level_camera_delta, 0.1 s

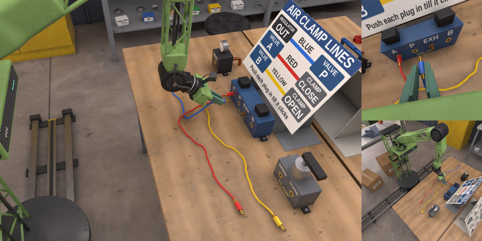R 158 802 854, 77 63 14, 18 0 -98, 14. Base. Camera 886, 0 73 68, 100 0 0

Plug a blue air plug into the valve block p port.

R509500515501492500486 B500500500
